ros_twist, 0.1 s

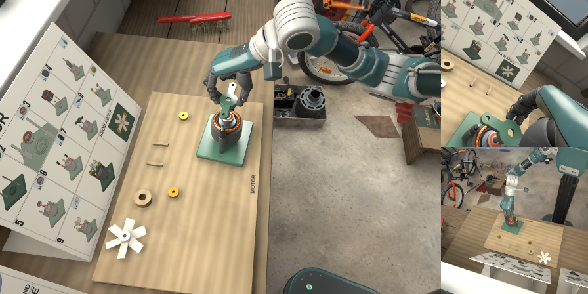R 523 -196 176, 1 4 -100, 99 12 1, 33, tips 16 19 125, 24 67 126, 7 68 125, -10 43 56, -22 42 51. Camera 365 280 721, 19 -53 -83, -93 -37 3

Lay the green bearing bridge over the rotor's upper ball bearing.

twist: {linear: {x: 0.002, y: 0.000, z: -0.022}, angular: {x: 0.00, y: 0.00, z: 0.00}}
gripper: {position: 0.018}
thumb: {thumb_x: -0.002, thumb_y: -0.023, thumb_z: 0.003}
index: {index_x: -0.009, index_y: 0.007, index_z: -0.005}
middle: {middle_x: 0.000, middle_y: 0.000, middle_z: 0.000}
ring: {ring_x: 0.000, ring_y: 0.000, ring_z: 0.000}
little: {little_x: 0.000, little_y: 0.000, little_z: 0.000}
